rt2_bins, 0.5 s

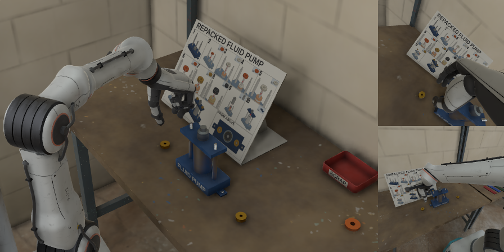R 485 287 138, 1 1 -100, 98 20 1, 44, tips 21 34 177, 34 99 178, 9 99 178, -14 57 94, -30 55 85. Base. Camera -153 -884 1104, 41 68 -60, 86 -52 0

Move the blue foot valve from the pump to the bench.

0 141 54 183 129 128 113 173 128 128 128 128 128 128 128 128 128 128 128 128 128 128 128 128 128 128
